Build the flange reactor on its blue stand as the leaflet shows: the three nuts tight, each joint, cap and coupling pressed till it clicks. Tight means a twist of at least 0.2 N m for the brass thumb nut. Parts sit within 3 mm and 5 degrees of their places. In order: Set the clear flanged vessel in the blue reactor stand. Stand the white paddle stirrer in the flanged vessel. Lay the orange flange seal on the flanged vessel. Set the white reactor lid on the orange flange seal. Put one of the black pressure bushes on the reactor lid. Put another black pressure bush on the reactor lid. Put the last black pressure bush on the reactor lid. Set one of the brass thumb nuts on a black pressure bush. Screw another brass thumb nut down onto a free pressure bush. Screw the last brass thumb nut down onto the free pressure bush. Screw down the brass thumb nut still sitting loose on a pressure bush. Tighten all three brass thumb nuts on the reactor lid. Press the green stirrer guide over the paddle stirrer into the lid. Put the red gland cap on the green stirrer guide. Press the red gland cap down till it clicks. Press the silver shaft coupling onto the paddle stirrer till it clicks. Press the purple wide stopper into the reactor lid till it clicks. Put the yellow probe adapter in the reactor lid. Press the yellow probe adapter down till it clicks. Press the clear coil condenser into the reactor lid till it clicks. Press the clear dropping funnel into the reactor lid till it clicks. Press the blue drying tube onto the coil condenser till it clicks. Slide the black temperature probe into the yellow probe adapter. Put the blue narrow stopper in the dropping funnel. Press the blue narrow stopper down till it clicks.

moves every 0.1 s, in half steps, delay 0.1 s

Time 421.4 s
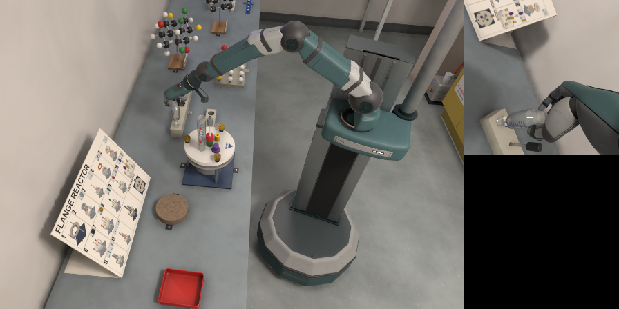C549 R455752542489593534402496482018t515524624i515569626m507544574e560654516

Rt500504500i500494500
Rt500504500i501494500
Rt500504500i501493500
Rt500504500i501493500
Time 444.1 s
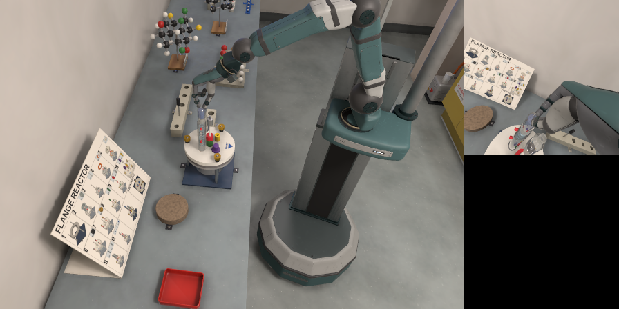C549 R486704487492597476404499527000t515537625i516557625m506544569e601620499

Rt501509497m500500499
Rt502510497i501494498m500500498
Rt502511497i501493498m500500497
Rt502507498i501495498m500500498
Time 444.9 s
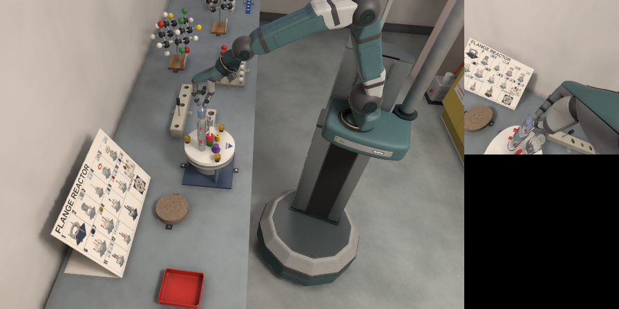C549 R486702487492597477404498527000t513536625i516556625m506544567e601620499

R496464512498504500500t501488499i499511500m500500502
R488482525498508502500t501490500
R479510547495516503500m500500502
R470536566493520505500t501498500i500503501m500500502
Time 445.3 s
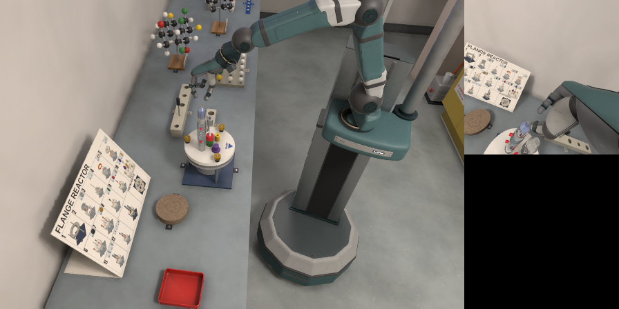C549 R484696490490597476405498530014t514526624i515566625m506544569e601620500

R468556578493524507500m500500502
R467562584493526507500m500500502
R467566586491526509500m500500502
R469566586493524509500m500500502
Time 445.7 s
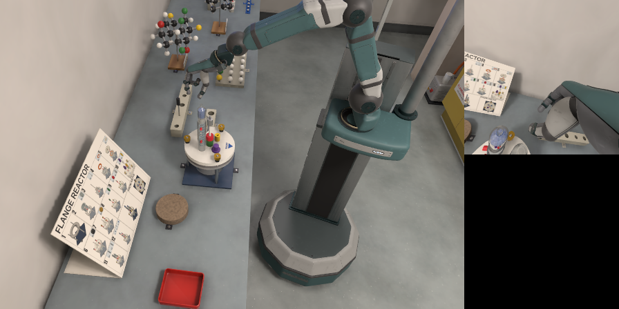C549 R477707506482594472412497546016t515525624i515569626m506544571e593624504

R469568588493524509500m500500502
R471568589493524509500m500500502
R471568587493524509500
R473568587493522509500
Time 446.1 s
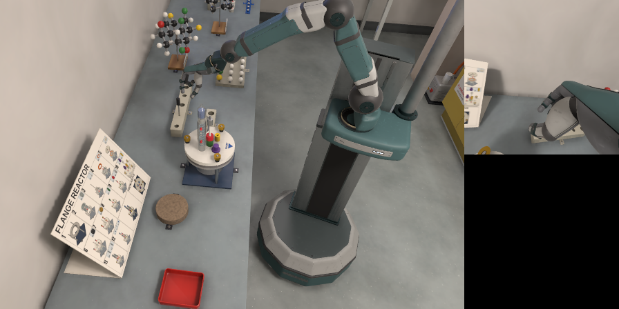C549 R470721523471591471421495561016t515525624i515569626m506544574e582630510

R473568585493522509500
R475570585493522509500
R475570585493522509500
R475570585494520511500
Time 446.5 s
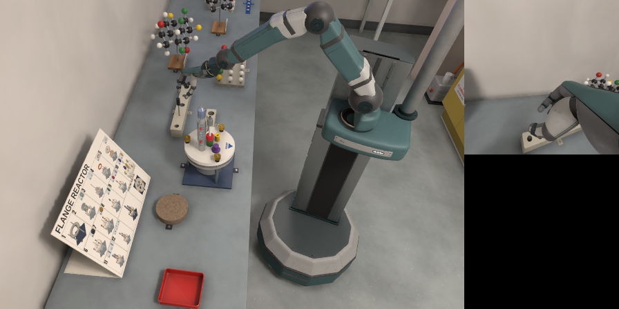C549 R464735540462588471432494573016t515525624i515568626m506544574e572640518

R475570583494520511500
R478566578495518509500
R484554564495516507500
R489538547497510508500
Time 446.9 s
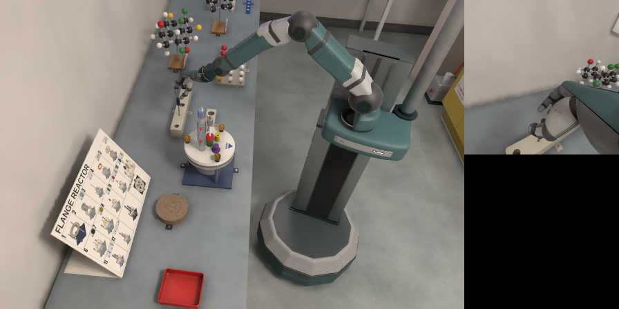C549 R458749556452584473443494582016t515525624i515568626m506544574e564652525

R494520525499506504500
R499506510500502502500
hold
hold
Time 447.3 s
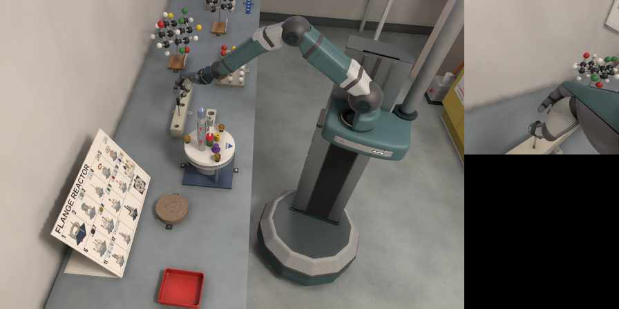C549 R457753560449582474446494584016t515525624i515568626m506544574e563655527

R504516503
R504534503
R502542502
R502536500
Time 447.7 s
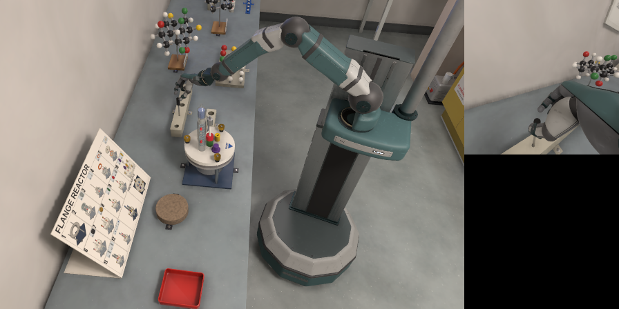C549 R457757561449582474446493584016t515525624i515568626m506544574e561658528

R502522500
hold
hold
hold
